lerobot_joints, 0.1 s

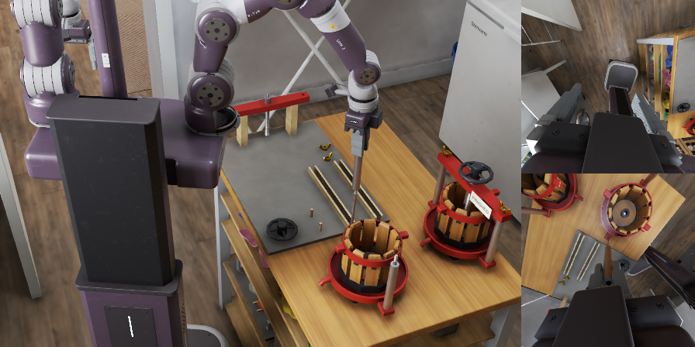R joints 85 7 40 97 -2 33 31, 86 -543 344, -1 -4 -100, -91 41 -1, 18. L joints 8 10 11 127 0 32 -8, 346 226 386, 0 0 -100, 0 -100 0, 94. Torso joints 907. Base. Camera -1302 -405 1408, 77 6 -64, 8 -100 1
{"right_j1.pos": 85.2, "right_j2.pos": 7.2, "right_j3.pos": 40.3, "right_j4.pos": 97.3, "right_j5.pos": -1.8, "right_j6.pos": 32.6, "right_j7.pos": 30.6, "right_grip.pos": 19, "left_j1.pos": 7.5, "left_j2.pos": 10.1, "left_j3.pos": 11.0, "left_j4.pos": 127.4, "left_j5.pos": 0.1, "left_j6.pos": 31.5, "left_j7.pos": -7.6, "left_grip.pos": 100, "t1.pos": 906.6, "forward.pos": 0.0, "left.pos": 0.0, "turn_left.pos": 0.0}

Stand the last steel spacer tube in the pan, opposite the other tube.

{"right_j1.pos": 85.2, "right_j2.pos": 7.9, "right_j3.pos": 41.0, "right_j4.pos": 97.2, "right_j5.pos": -1.8, "right_j6.pos": 31.3, "right_j7.pos": 30.7, "right_grip.pos": 0, "left_j1.pos": 7.6, "left_j2.pos": 10.2, "left_j3.pos": 11.0, "left_j4.pos": 127.4, "left_j5.pos": 0.1, "left_j6.pos": 31.5, "left_j7.pos": -7.6, "left_grip.pos": 100, "t1.pos": 906.7, "forward.pos": 0.0, "left.pos": 0.0, "turn_left.pos": 0.0}
